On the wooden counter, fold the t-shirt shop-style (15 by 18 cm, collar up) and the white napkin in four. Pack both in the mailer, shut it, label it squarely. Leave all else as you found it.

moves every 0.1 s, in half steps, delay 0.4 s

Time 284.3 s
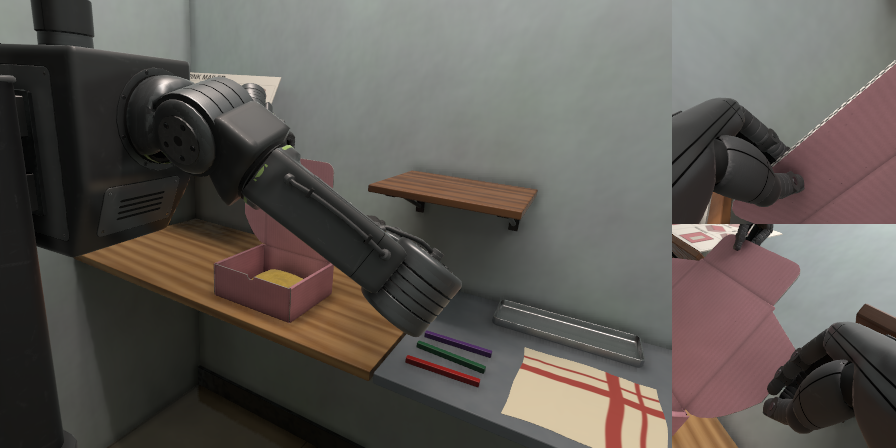C517 R520582489488567573489426566002t513531604i517547605m503547605r489547602l477549592e527555369 L472547538510598518451521416000t513467605i518456605m503455605r489456603l476454593e380515501

L486506477526500485500
L485508474529500482500
L484512472532500481500
L484516472534500479500e471534497
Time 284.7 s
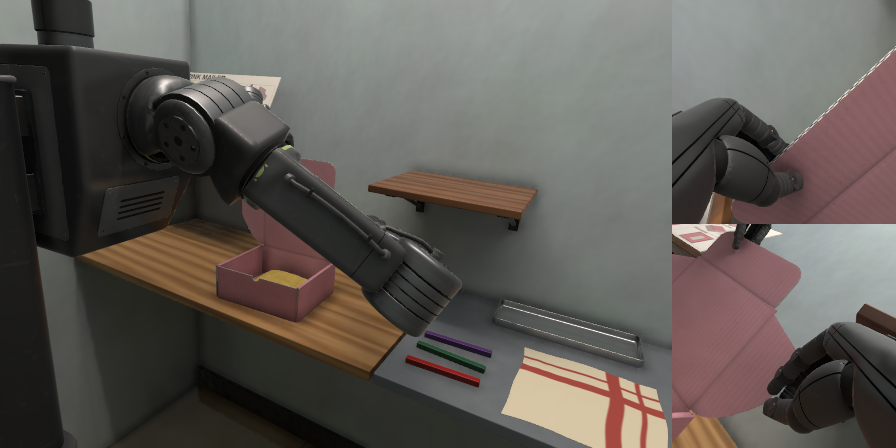C517 R520582489488567573489426566002t513531604i517547605m503547605r489547602l477549592e527555369 L471547537513596523451527417000t513467604i518455605m504455604r489456602l477455592e378517501

L483520473534498479500e474536496
L485522474535498478500e476536495
L484526476535500478500e480544492
L485530479535500478500t500490496i499508497m500503499r501504498
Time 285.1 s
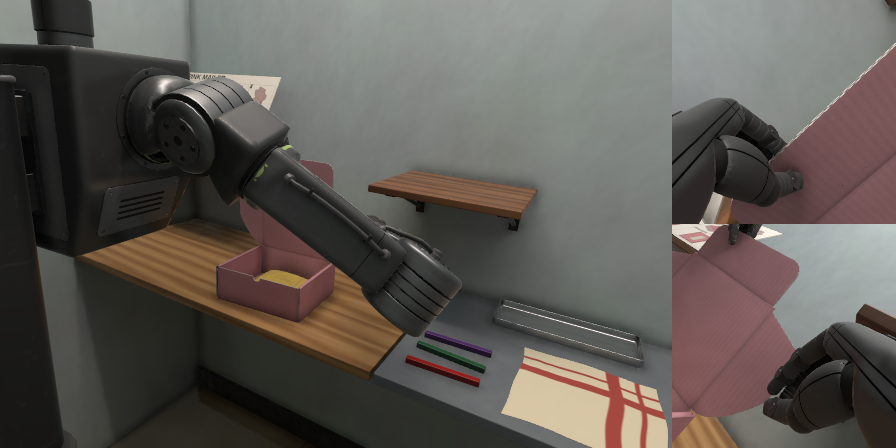C517 R520582489488567573489426566002t513531604i517547605m503547605r489547602l477549592e527555369 L469547534521590537454543422000t513466604i518455605m504455604r489456602l477455592e373520501

L486532481532500481500
L488528487523500486500
Lm500504498r501502499
Lt499493498
